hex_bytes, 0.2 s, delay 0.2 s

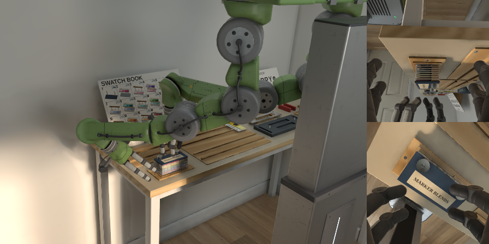R -17 627 1205, 2 100 -1, 23 0 97, 55, tips 19 -35 136, 18 36 138, -18 36 137, -18 -36 138. L -127 652 1136, 57 70 43, -61 0 80, 126, tips 19 72 147, 18 -72 147, -18 -71 147, -18 71 147. Base. Camera 711, 2 39 92, 100 -4 0

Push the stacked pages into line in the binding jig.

76281D7F980284797471780080080080081A80680081A8068007EA803800800800800800800000800800800800800800800800800800800800800800800
